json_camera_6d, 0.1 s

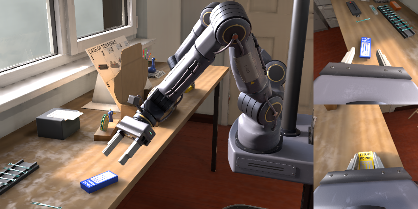R 164 -100 1971, 34 39 86, 90 13 -41, 42. L -119 145 1085, -60 73 -34, -67 -23 70, 66. Base. Camera 553, -1 -95 -32
{"right": {"position": [0.164, -0.100, 1.971], "rotation": [0.266, -0.914, 0.307, 0.904, 0.125, -0.409], "gripper": 0.042}, "left": {"position": [-0.119, 0.145, 1.085], "rotation": [-0.433, -0.649, -0.626, -0.673, -0.229, 0.703], "gripper": 0.066}, "base": [0.000, 0.000, 0.000]}

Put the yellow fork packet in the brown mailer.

{"right": {"position": [0.163, -0.111, 1.965], "rotation": [0.262, -0.915, 0.308, 0.906, 0.123, -0.406], "gripper": 0.035}, "left": {"position": [-0.119, 0.146, 1.085], "rotation": [-0.433, -0.649, -0.626, -0.673, -0.229, 0.703], "gripper": 0.066}, "base": [0.000, 0.000, 0.000]}
